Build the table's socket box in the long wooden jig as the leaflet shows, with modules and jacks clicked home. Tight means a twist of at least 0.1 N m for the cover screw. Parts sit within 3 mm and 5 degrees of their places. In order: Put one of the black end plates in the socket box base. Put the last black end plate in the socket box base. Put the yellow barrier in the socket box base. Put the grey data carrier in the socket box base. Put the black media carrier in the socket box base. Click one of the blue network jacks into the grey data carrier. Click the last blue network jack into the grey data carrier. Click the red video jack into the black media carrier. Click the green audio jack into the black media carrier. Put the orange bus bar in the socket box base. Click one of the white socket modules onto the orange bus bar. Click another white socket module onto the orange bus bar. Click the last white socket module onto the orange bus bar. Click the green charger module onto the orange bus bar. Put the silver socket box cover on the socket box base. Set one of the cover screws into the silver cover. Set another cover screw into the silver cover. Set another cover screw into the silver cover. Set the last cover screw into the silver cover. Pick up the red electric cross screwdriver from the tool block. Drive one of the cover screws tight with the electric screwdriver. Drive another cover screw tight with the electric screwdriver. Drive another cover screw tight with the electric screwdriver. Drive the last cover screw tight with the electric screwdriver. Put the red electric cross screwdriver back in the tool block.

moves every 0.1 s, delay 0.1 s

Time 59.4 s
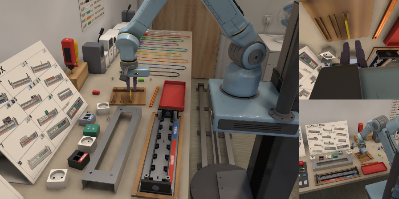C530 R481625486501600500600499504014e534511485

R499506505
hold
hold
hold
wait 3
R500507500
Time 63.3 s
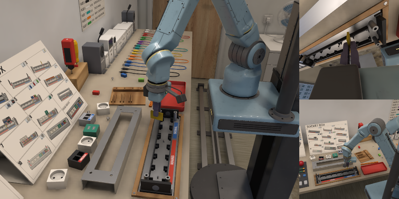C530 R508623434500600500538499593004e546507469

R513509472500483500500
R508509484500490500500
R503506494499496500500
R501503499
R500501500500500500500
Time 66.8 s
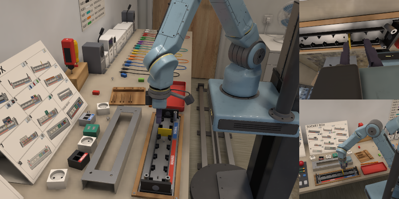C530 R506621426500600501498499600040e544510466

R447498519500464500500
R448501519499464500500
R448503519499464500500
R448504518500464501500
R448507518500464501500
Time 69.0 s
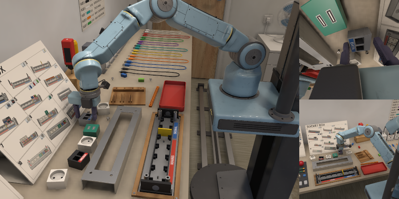C530 R451634445501600500403501523054e509542486

R498502501
hold
hold
R500500500500500500460
R500500500500500500460
R500500500500500500460
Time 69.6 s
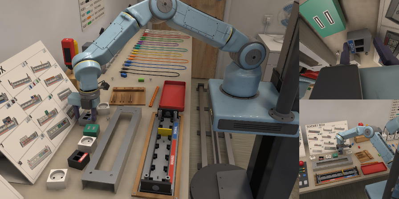C530 R450635446501600500403501523051e509543486

R500500500500500500490
R500500500500500500490
R500500500500500500490
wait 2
R500497500
R501492500
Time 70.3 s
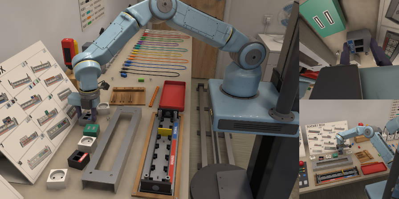C530 R450635446501600500403501523044e509543486

R504484499
R509479498
R523476494500499500500e514475506
R539477491e521466506
R549481490500498500500
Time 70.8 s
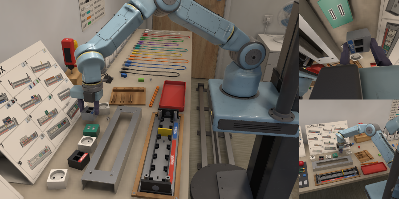C530 R455626444501600500403501522044e513535487

R553486488500498500500
R554490488500498500500
R554492488
R555494488500498499500
R555496487
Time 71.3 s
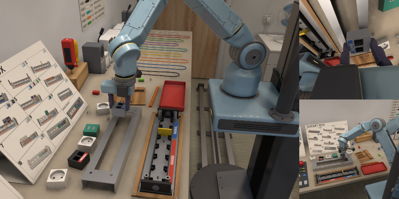C530 R484619438500600500402500520044e528517486

R554498487500498500500
R553501488500498500500
R549506489
R541511491500499500500
R524516495
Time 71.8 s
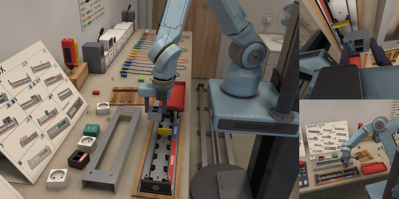C530 R513618431500600500401500516044e541507480

R508519498
R501518500
R500513500
R500507499
hold
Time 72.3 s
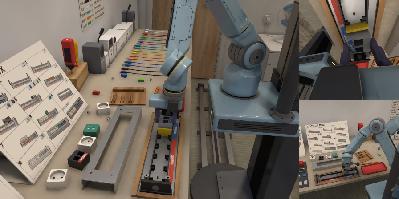C530 R520627430500600500401500516044e539510475

R499501500
hold
hold
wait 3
R500501501501500499500
R500502501
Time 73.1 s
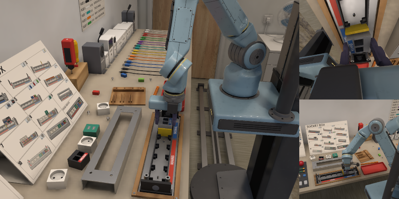C530 R520628430500600500401500516044e539510474

R500504500
R501505500
R500506500
R500505500
R500503500
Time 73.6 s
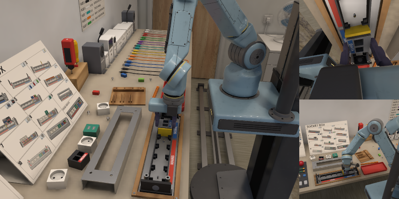C530 R520631430501600501401501516044e538512473

hold
hold
R500501500500500500510
R500501500500500500507
hold
hold
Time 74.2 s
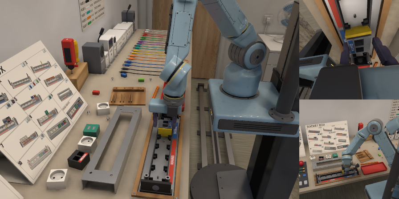C530 R520631430501600501401501516051e537512473

hold
R500500500
R501499500
R501496500
R501492500
R500485500
R499480499500500500503
R495478497
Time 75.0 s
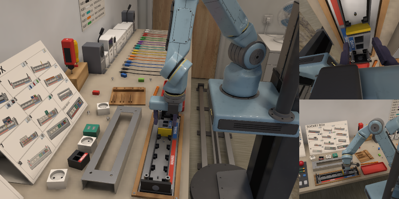C530 R520627430501600501401501516051e539510474

R487479492499501500500
R471484484498503500500
R457490476497504500500
R450496471496504501500
R449498471496505501500
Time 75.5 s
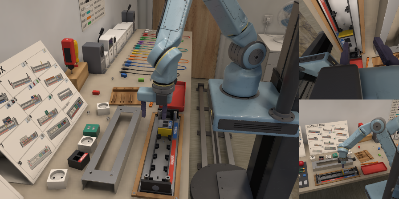C530 R508618423500600498402501519054e537511477

R448500470496505501500
R447502469496505502500
R448503470496505502500
R448505471495505501500
R451508472496504501500
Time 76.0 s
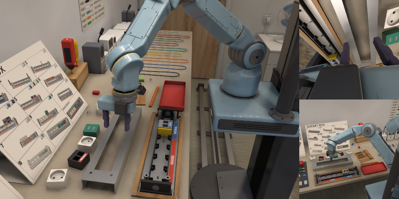C530 R480618407498600491404500528054e524527469

R455510474496504502500
R462513477497504502500
R467518483498503502500
R481517489498502501500
R493514495
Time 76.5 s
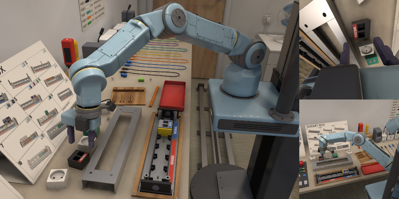C530 R457624394495599485406500535054e515551457

R499508498
R500505499
R500502500
hold
hold
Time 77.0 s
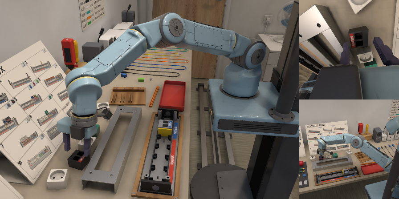C530 R455629392494599484407500536054e514555456

hold
hold
R500508500
R500515501
R500516501
R500511500
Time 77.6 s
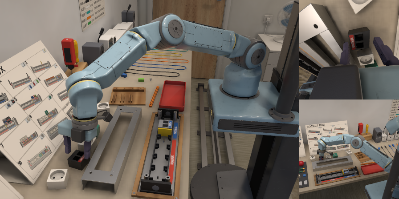C530 R455632393494599484407500535054e513557456

R499505500
R498502500
hold
R500500500
R500499500500500500460
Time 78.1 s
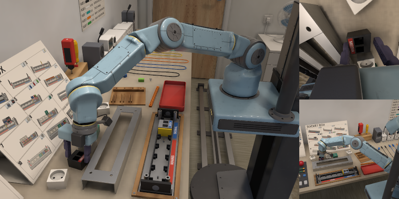C530 R454635393494599484407500536054e513559455

R500499500500500500460
R500500500500500500460
R500500500500500501460
R500500500500500500490
R500500500500500500490
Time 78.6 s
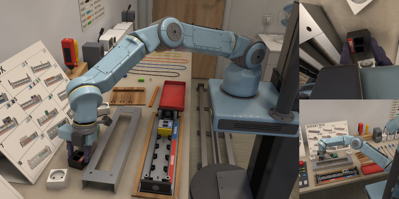C530 R454635393494599484407500536044e513558455

R500501500500500500490
hold
hold
R500500500
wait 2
R500497500
R500492500
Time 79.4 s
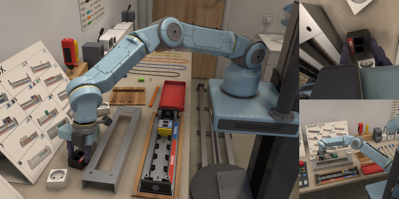C530 R454635393494599484407500536044e513558455

R500485500
R501479501e501490504
R505473504
R510468508500499500500
R520468514500498500500
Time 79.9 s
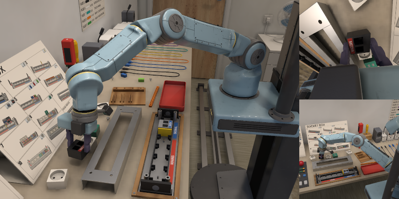C530 R456624394494599484406500535044e514553457

R529472521500497500500
R537476527500496500500
R541480530501496499500
R544483532501496499500
R547486534500496500500
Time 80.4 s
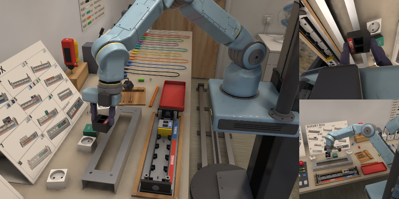C530 R474610407495599484405500530044e522528472

R548489535500496500500
R549493535500495499500
R549495535500495499500
R549497536500495500500
R548501535500496500500
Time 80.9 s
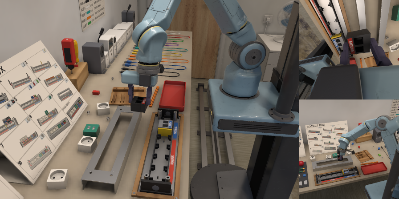C530 R501605427496598483402500522044e539507488

R547506534500496499500
R540513528501496499500
R526521519
R512527509500498499500
R504528503
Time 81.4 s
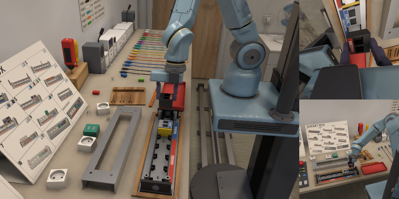C530 R521612441498599483401500516044e551498495

R501528501500500500500
R500526500
R500521500
R500515500
R500510500
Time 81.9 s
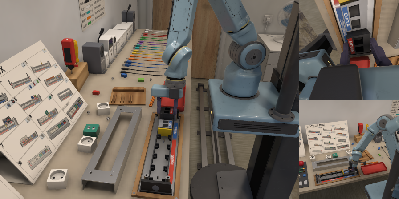C530 R521626442498599483401501515044e543504488

R500506500
hold
hold
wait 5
R500501500
R500503500
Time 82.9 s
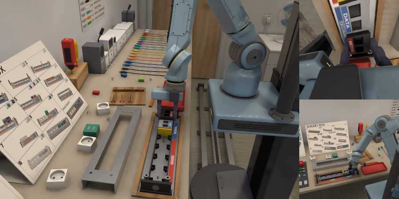C530 R522628442498599483401501515044e541506485

R500504500
R500505500
R500506500
R500506500
hold
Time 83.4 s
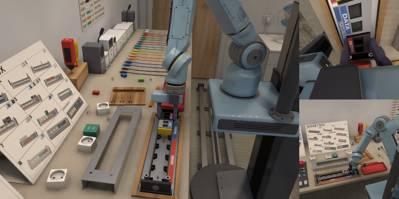C530 R522631442498599483401501515044e540507484

R500500500
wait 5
R500500500500500500510
R500500500500500500507
hold
hold
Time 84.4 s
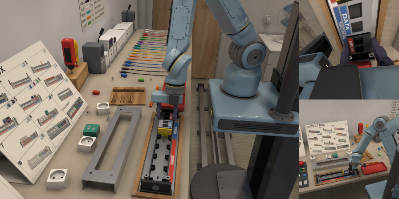C530 R522631442498599483401501515050e540507483

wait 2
R501500500
R501497500
R500494500
R500488500
R500482501500500500486
